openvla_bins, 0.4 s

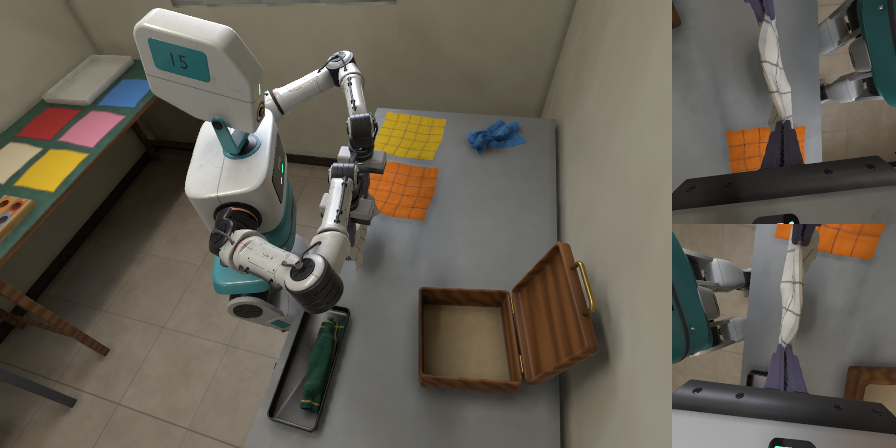R 39 48 1115, 8 60 79, 96 17 -22, 2. L 85 -92 1217, 9 61 79, -96 -16 23, 2. Base. Camera 1052, -15 -62 -77

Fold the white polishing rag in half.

101 127 136 129 122 133 0 100 126 135 129 122 132 0 128 128 128
